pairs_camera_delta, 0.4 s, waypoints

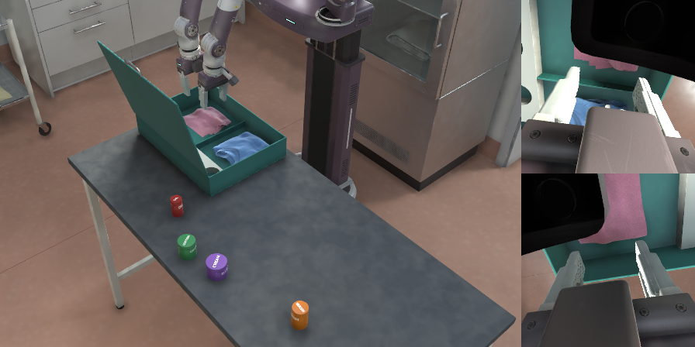R -225 -299 2133, 7 79 61, -78 42 -46, 65. L -160 -247 2074, -6 69 72, 78 -42 47, 68. Base. Camera 1317, 0 -75 -66

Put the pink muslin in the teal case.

R: position x=+18 y=+7 z=+33 rotation rx=+1.0 ry=-1.7 rz=+1.3 grip=-45 | L: position x=+21 y=+11 z=+28 rotation rx=-2.3 ry=+0.5 rz=-0.6 grip=-47 | base forward=+0 left=+0 turn_left=+0.0
